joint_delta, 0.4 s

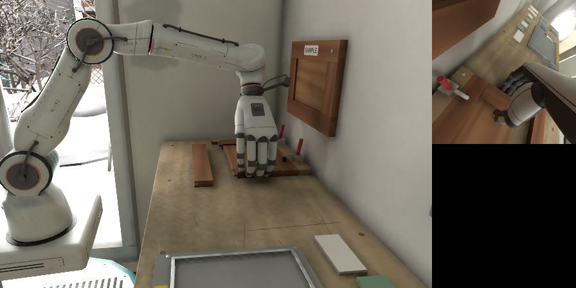R joints -4 25 78 -54 99 74, 668 -31 33, 2 22 -98, -9 -97 -22, 58, tips 22 27 177, 30 106 178, 5 106 178, -18 107 173, -39 110 155. Torso joints 194. Camera 383 -781 356, 19 93 -32, 98 -20 0

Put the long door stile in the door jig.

R464501472400624538538t500481500i500519500m500519500r500519499l501515500
